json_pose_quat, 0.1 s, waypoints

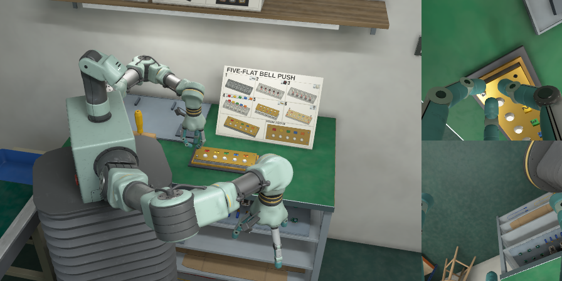R 384 -438 276, 0 0 -100, 0 100 0, 142, tips 0 -82 147, 71 41 147, -71 41 147. L 384 276 76, 0 0 -100, 50 87 0, 18, tips 0 17 146, 14 -9 147, -15 -9 147. Base. Camera -16 -1226 1254, 24 76 -60, 95 -30 0
{"right": {"position": [0.384, -0.438, 0.276], "rotation": [0.001, -0.001, -1.000, -0.001], "gripper": 0.142, "thumb": [0.000, -0.082, 0.147], "index": [0.071, 0.041, 0.147], "middle": [-0.071, 0.041, 0.147]}, "left": {"position": [0.384, 0.276, 0.076], "rotation": [0.000, -0.256, -0.967, 0.000], "gripper": 0.018, "thumb": [0.000, 0.017, 0.146], "index": [0.014, -0.009, 0.147], "middle": [-0.015, -0.009, 0.147]}, "base": [0.000, 0.000, 0.000]}

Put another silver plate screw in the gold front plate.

{"right": {"position": [0.383, -0.438, 0.276], "rotation": [0.000, -0.001, -1.000, -0.001]}, "left": {"position": [0.377, 0.368, 0.080], "rotation": [0.001, -0.253, -0.968, 0.001], "thumb": [0.000, 0.016, 0.146], "index": [0.014, -0.008, 0.147]}, "base": [0.000, 0.000, -0.001]}
